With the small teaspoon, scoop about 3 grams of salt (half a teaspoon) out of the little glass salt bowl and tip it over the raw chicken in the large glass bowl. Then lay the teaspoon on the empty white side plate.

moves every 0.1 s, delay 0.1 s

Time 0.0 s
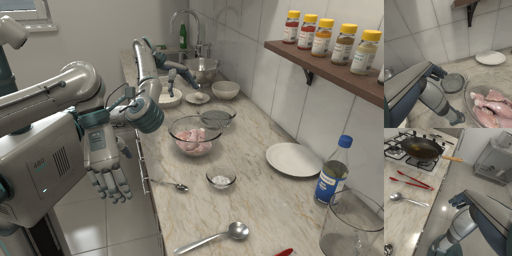C531 R462610371525592529511527404093t515490622i521603619m504605623r487605619l472601598e389568319 L492614503527590466413508451093t515510622i521397619m504395623r487394619l472398598e465602430

hold
R500498500 L500498500
R500492500e500492500 L500492500e500492500
R500484500e500483500 L500484500e500483500
R500477500e500478500 L500477500e500478500
R499473500e499477502 L499473500e499475500
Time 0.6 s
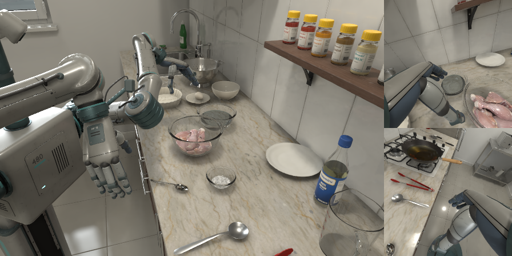C531 R462605371525592529511527404093t515490622i521603619m504605623r487605619l472601598e389564319 L492609503527590466413508451093t515510622i521397619m504395623r487394619l472398598e465598430

R500476500e499479501 L500476500e499477500
R500480500e500480500 L500480500e500480500
R500482500e500480500 L500482500e500481500
R500481500e500480500 L500481500e500480500
R500481500e501481500 L500481500e500481500
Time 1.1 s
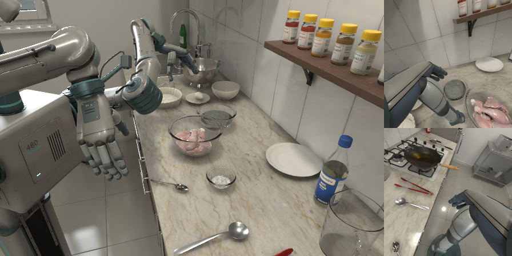C531 R462592371525592529511527404093t515490622i521603619m504605623r487605619l472601598e388552319 L492597503527590466413508451093t515510622i521397619m504395623r487394619l472398598e465586430

R500481500e501481500 L500481500e500481500
R500485500e501482499 L500484500e501484500
R500492500e502487498 L500492500e501490500
hold
hold
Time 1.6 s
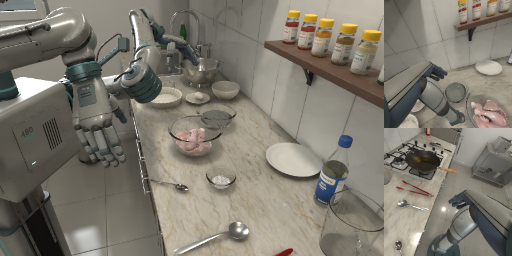C531 R462585371525593529511527404093t515490622i521603619m504605623r487605619l472601598e389543319 L492589503527590466413508451093t515510622i521397619m504395623r487394619l472398598e465577430

hold
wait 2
Lm500502500
Li498500500m500520500r500511503l500503501
Li496500500m500543492r500534501l501519506
Li495500499m502559473r502562482l505547501
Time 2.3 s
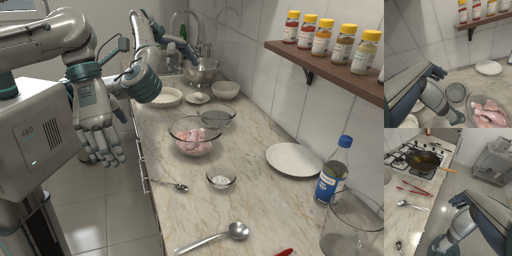C531 R462585371525592529511527404093t515490622i521603619m504605623r487605619l472601598e389542318 L492589503527590466413508451093t515510622i521397619m504400623r487396620l472399599e465577430

R500500500 Lm502546468r503561461l509562479
Lm502525476r504538463l509549470
Lr502514474l506525472
Lm500505493r501504489l503506485
Lr500501495
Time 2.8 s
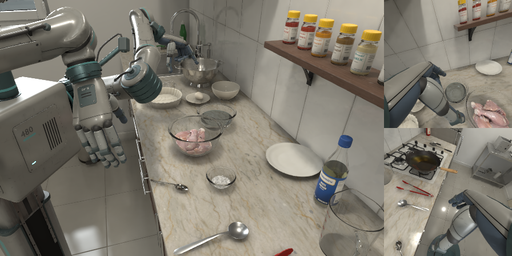C531 R462585371525592529511527404093t515490622i521603619m504605623r487605619l472601598e389542318 L492589503527590466413508451066t515510622i516397619m506461593r491466585l480466578e465577430

L501500500r500501497l501500497
L502500500500501499500r500501498
L504501501501503497500
L507501502502505495500
L510502503502507493500r500500499e499493503
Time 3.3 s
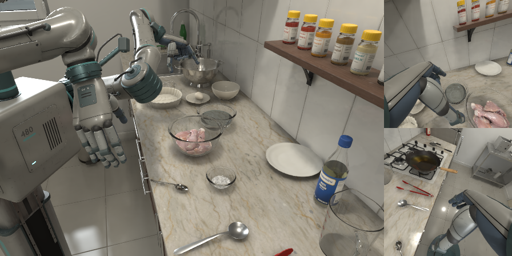C531 R462585371525592529511527404093t515490622i521603619m504605623r487605619l472601598e389543318 L493589503528590466412510453065t515510622i516397619m506464587r491469579l481467571e465577430

L513502503502508491500l501500500e498490504
L516502503503509490500e498490504
L518501504504509487500e498489505
L520501504505509484500e498489506
L523500503505509482500e498488506
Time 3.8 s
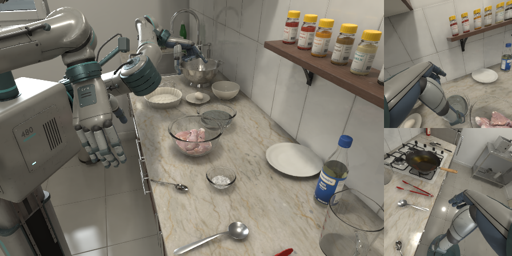C531 R462585371525592529511527404093t515490622i521603619m504605623r487605619l472601598e389543318 L501590505539586466409528468065t515510622i516397619m506464587r491469579l482468571e464572433

L525498502506508480500e497487507
L526496501506506477500e496487507
L527494501505504475500e495486508
L528491501505502473500e494484509
L527489501504499472500e493483509
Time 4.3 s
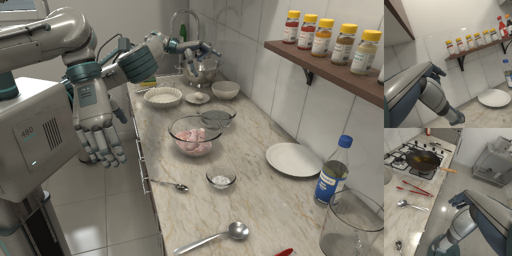C531 R462585371525592529511527404093t515490622i521603619m504605623r487605619l472601598e389543318 L516588506565568467425564485065t515510622i516397619m506464587r491469579l482468571e463565437

L525487501503495472500e493483509
L524484501501492472500e492483508
L522483502499488473500e491483509
L519484503496485474500e489483509
L516484504493482476500e488483509
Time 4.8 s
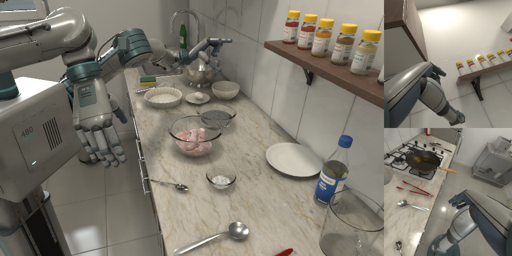C531 R462585371525592529511527404093t515490622i521603619m504605623r487605619l472601598e389543318 L531579507594527479469594482065t515510622i516397619m506464587r491469579l482468571e458555442

L513486504490480480500e488483509
L510490504487479483500e487483509
L507494502485479487500e487484510
L506499500482479491500e486484509
L505503496479481495500e485485509
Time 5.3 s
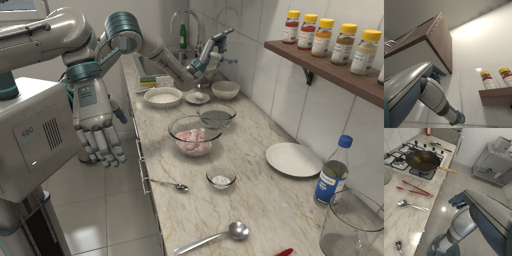C531 R462585371525592529511527404093t515490622i521603619m504605623r487605619l472601598e389543318 L538572510599491514514591461065t515510622i516397619m506464587r491469579l482468571e452546448

L505508491478483499500e485486509
L506511484477485503500e485487509
L507515476478488507500e486489509
L508519468480491512500e488491509
L510520460483494516500e490492509
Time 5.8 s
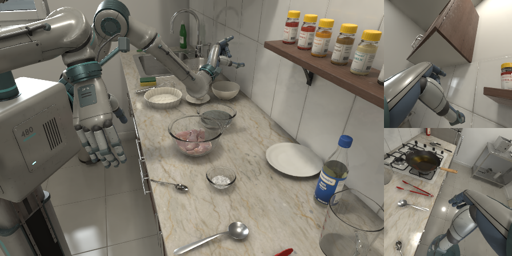C531 R462585371525592529511527404093t515490622i521603619m504605623r487605619l472601598e389543318 L541577503589505545529570435065t515510622i516397619m506464587r491469579l482468571e444539452

L509519456486498519500e492494508
L507516457489501519500e493495508
L505512458490503518500e495496507
L503508461492504516500e495496507
L501506464493505514500
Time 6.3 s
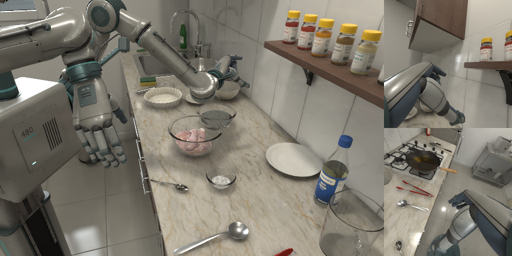C531 R462585371525592529511527404093t515490622i521603619m504605623r487605619l472601598e389543318 L545588480579544542511558419065t515510622i516397619m506464587r491469579l482468571e440536456

L500504468494505512500
L499503473495505510500
L499501479496504508500
L499501486498503505500
L499501493499502503500
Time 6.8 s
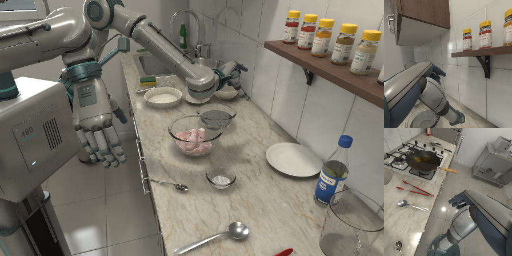C531 R462585371525592529511527404093t515490622i521603619m504605623r487605619l472601598e389543318 L544591463570564531492550414065t515510622i516397619m506464587r491469579l482468571e438535458

hold
L500500500
hold
hold
L492505495498501501500t500493500i499506502
L484510489496502503500t500488500i499511503
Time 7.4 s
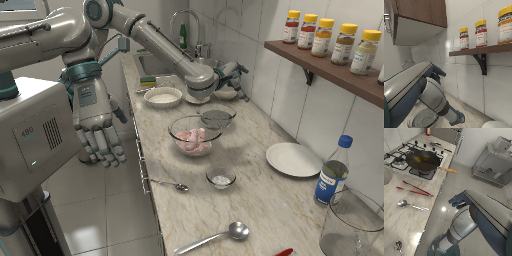C531 R462585371525592529511527404093t515490622i521603619m504605623r487605619l472601598e389543318 L544591461569566529489549413065t515510622i516397619m506464587r491469579l482468571e438535458

L477514483495502504500t500488500i499511503
L472517480494502505500t500489500i500511503
L470519479493503506500t500488500i500511502
L471520479493503506500t500489500i500512501
L471520479493503506500t500492500i500512501
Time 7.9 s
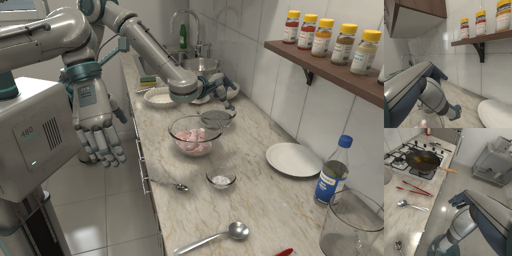C531 R462585371525592529511527404093t515490622i521603619m504605623r487605619l472601598e389543318 L531599452565574519482539410041t515494622i515412622m506464587r491469579l482468571e433532461

L471521479493503506500t500494500i500512500
L472523480493503506500t500496500i500511500
L472524482492503506500t500496500i500506500
L473525483492503507500t500494500i500507500
L473525483493503507500t500492500i500507500
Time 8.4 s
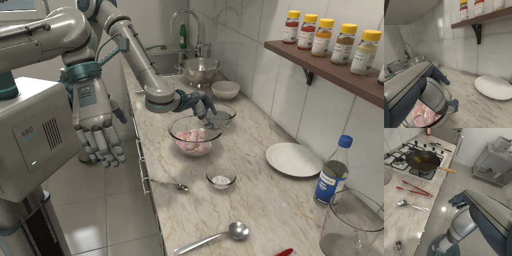C531 R462585371525592529511527404093t515490622i521603619m504605623r487605619l472601598e389543318 L514612440557582505473524407022t515484622i515429623m506464587r491469579l482468571e431532466

L472525481493503506500t500492500
L472525481493503506500t500493500i500501500
L473526482493503506500t501491498i502511498m501500498r500500498l501500499
L474527484492503507500t500496500i500501500m500500499r500500499l501500500
L475530486492504507500t501493498i501507499m500500499
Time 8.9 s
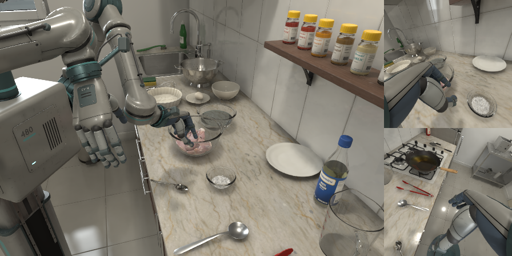C531 R462585371525592529511527404093t515490622i521603619m504605623r487605619l472601598e389543318 L499626430548587491466509406008t515473622i516436623m506464587r491469578l482468570e435534469

L477531488493503506500t499499501i499495501m500500501l500500501
L481527490494503505500
L485520492495502504500t499501501
L490513495497501503500
L495507497498501502500
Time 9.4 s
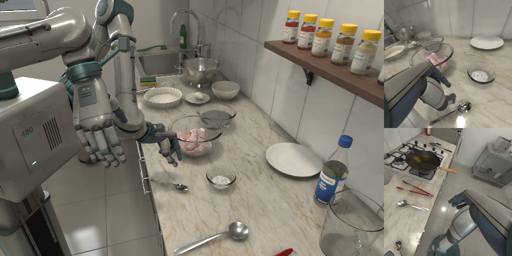C531 R462585371525592529511527404093t515490622i521603619m504605623r487605619l472601598e389543318 L487641423538590478461494408004t515469622i516436623m506464587r491469578l481468570e442538470

L498503499
hold
hold
hold
L498508497
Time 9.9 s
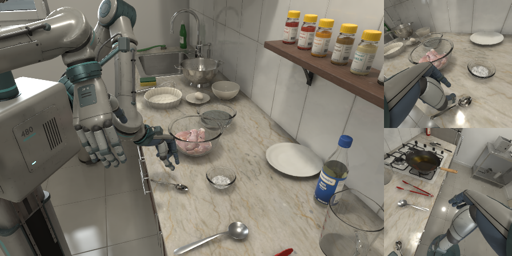C531 R462585371525592529511527404093t515490622i521603619m504605623r487605619l472601598e389543318 L485643422536590476460491409005t515469622i516436623m506464587r491469578l481468570e444539470

L496516494
L494524492
L493528491
L494526492
L496520494
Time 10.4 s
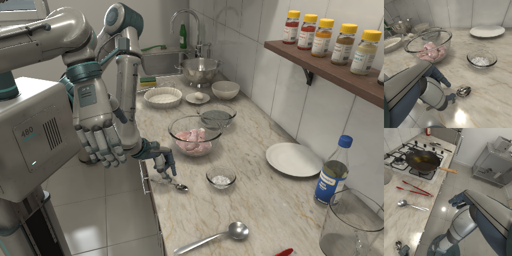C531 R462585371525592529511527404093t515490622i521603619m504605623r487605619l472601598e389542318 L482654419536590476460491409005t515469622i516436623m506464587r491469578l481468570e450543462

L497515497
L498511499
L500506500
hold
hold
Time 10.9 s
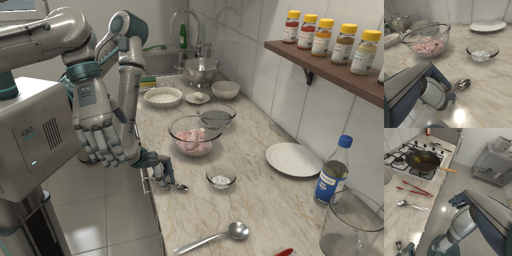C531 R462585371525592529511527404093t515490622i521603619m504605623r487605619l472601598e389542318 L481659418536590476460491409004t515469622i516436623m506464587r491469578l481468570e454547456

hold
L500502500
L500503500
L500504500i499499500
L501500500
hold
Li499498500
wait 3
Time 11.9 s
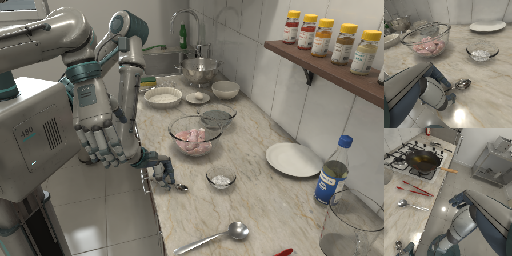C531 R462585371525592529511527404093t515490622i521603619m504605623r487605619l472601598e389543318 L482659418536590476460491409005t515469622i515436623m506464587r491469578l481468570e454547456

L500500499t500494500i500504500
hold
L500499499i501505499
L500499500t500495500i501505499
Lt500496500
Lt500495500i500497501
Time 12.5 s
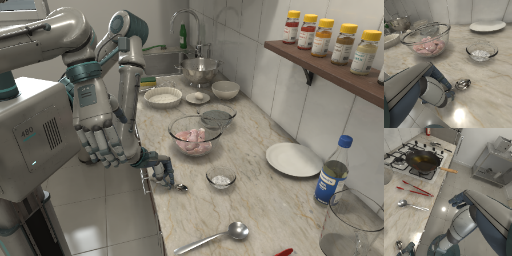C531 R462585371525592529511527404093t515490622i521603619m504605623r487605619l472601598e389543318 L482659417536590476460491409000t515463622i516441621m506464587r491469578l481468570e454547456

Lt500495500i500501500
Lt500494500
Lt500495499i500504499
Li501504499
Lt500494497i500502499m500501499
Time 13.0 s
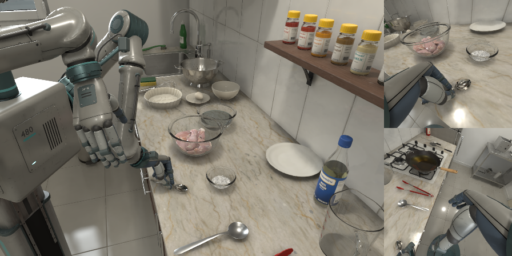C531 R462585371525592529511527404093t515490622i521603619m504605623r487605619l472601598e389543318 L482659417536590476460491409000t516461624i516442621m506463588r491469578l481468570e454547456

Lt500489495i501506498m500502496r500501497l501500498
Lt501487495i501508498r500501496l502501496
Lt500489496m500502496r500501496
Lm500502496r500501496l502500496
Lm500502496r500501496l502500496
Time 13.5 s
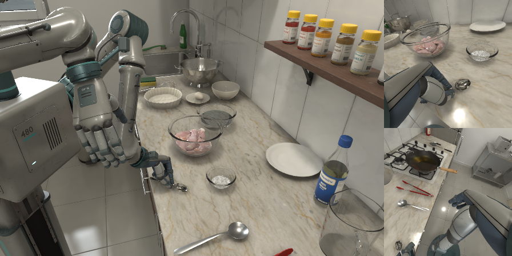C531 R462585371525592529511527404093t515490622i521603619m504605623r487605619l472601598e389543318 L482659417536590476460491409000t516459622i517444621m506464585r491470575l482469567e454547456

Lt501489496m501502496r500501496
L500499500t501488496m501502496r500501496l501501496
L500497500t500492498i500501500m501502496r500501496
L500495500m500502496r500500496l500500499
L499493500m500502496l500499501
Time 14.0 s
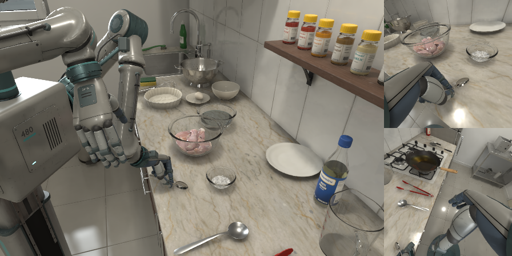C531 R462585371525592529511527404093t515490622i521603619m504605623r487605619l472601598e389543318 L482658417536590476460491409000t515458622i517446620m507464582r492471570l483470561e454547457

L499491500r500499499l500499502
L500487500
L503482501501501502500
L506478501503501504500
L513477502506503508500
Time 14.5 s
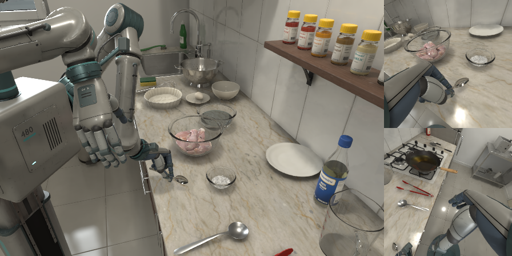C531 R462585371525592529511527404093t515490622i521603619m504605623r487605619l472601598e389543318 L482651418534591477460492409000t515458623i517446621m506464581r492470570l483469562e450544461

L518480504508505513500
L520484504509505515500
L520487504510505514500
L520490504510505514500
L520491504510505514500
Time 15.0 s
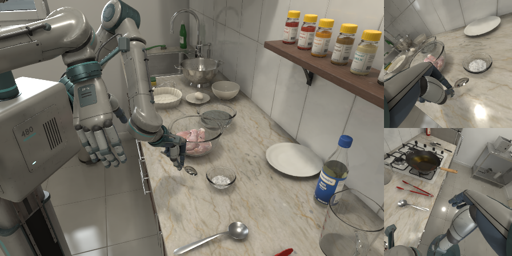C531 R462585371525592529511527404093t515490622i521603619m504605623r487605619l472601598e389543318 L491642420510599490454496411000t515458623i517446621m506464581r492470570l483469562e447541465

L520492504509506514500
L519494504509506514500
L519494504509505514500
L520495504510505514500
L520495504510506514500t501492497r500500499l500500502
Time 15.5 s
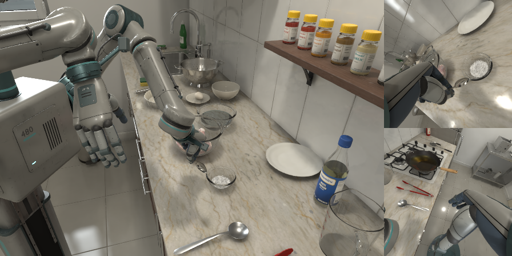C531 R462585371525593529511527404093t515490622i521603619m504605623r487605619l472601598e389542318 L501638423482598508447498415000t515458623i517446621m506464581r492470570l483469562e451544458

L519496503509506514500
L519497504509505513500
L519497504509505513500
L517497503508505512500
L514498502507504510500
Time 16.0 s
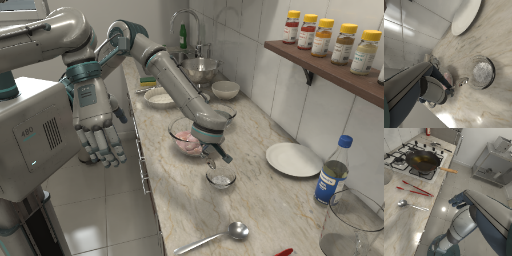C531 R462585371525593529511527404093t515490622i521603619m504605623r487605619l472601598e389542318 L511635426460587528439497420000t516457622i517446621m506464581r492470570l482469562e456551445

L509499502505503507500
L506499501503503505500
L504500501502502503500
L502500501
hold
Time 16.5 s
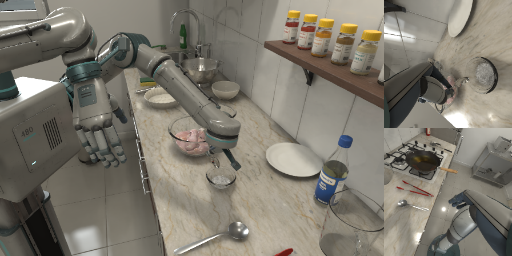C531 R462585371525592529511527404093t515490622i521603619m504605623r487605619l472601598e389542318 L514635427452580536436496423000t516457622i517446621m506464581r492470570l482469562e458557438

hold
hold
L498500499498500499500
L496500497495499496500
L494499495492498493500
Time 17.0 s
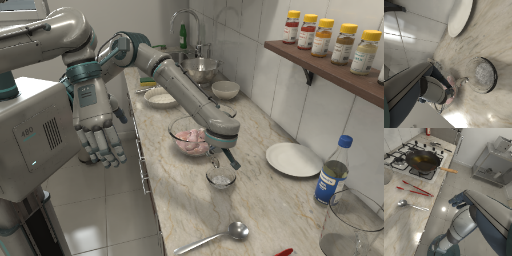C531 R462585371525592529511527404093t515490622i521603619m504605623r487605619l472601598e389543318 L514635426453581534436495423000t516457622i517446621m506464581r492470570l482469562e458556438

L493499494490498492500
L492499493489498491500
L492500492489497491500
L492501492489497491500
L491502492489497491500t500494498i500503499e493490520
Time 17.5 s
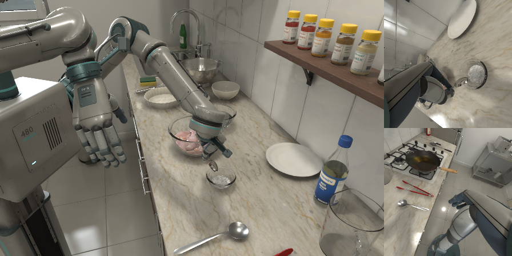C531 R462585371525592529511527404093t515490622i521603619m504605623r487605619l472601598e389543318 L510635422466593515439491422000t516457622i517446621m506464581r492470570l482469562e456550449

L491502493489498491500
L491503493489498491500
L491505492489497490500
L492507492489497491500
L491509492489498491500
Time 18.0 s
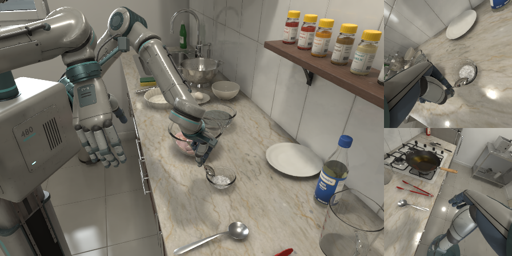C531 R462585371525592529511527404093t515490622i521603619m504605623r487605619l472601598e389543318 L506637417483598494440485422000t516457622i517446620m506464581r492470570l482469562e453546461

L491510492489498491500
L491511491489498491500
L490513491489497491500
L490516492489497491500
L490519491489498490500
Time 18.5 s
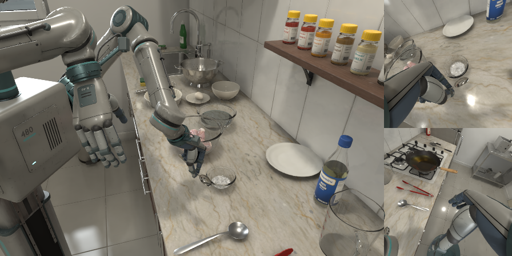C531 R462585371525592529511527404093t515490622i521603619m504605623r487605619l472601598e389543318 L501644411501596473440479423000t516457622i517446620m506464580r492470570l482469562e452546469

L490521491489498490500
L491521491490497491500
L492520493492498494500
L494518495494499496500
L497514498
